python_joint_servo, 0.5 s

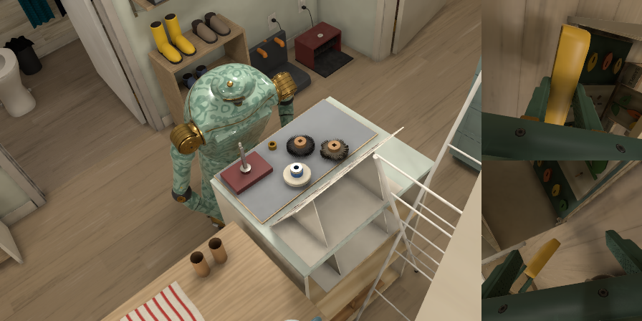R joints 26 23 -60 68 -46 16 -50, 363 -32 248, 30 77 -57, -21 -53 -82, 110. L joints -9 23 -25 101 -10 -48 -24, 300 237 268, 38 5 -92, 92 9 38, 29. Torso joints 13. Base. Camera 1426 -504 2113, -61 24 -76, 52 84 -15
right.servo_j([0.452, 0.409, -1.052, 1.189, -0.808, 0.279, -0.873])
right.gripper.move(0.110)
left.servo_j([-0.162, 0.393, -0.434, 1.770, -0.166, -0.838, -0.414])
left.gripper.move(0.029)
torso.move(0.013)
base.move(0.000, 0.000, 0.000)

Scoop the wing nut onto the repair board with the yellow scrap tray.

right.servo_j([0.452, 0.409, -1.052, 1.190, -0.807, 0.278, -0.873])
left.servo_j([-0.002, 0.625, -0.733, 1.811, -0.095, -1.005, -0.863])
left.gripper.move(0.019)
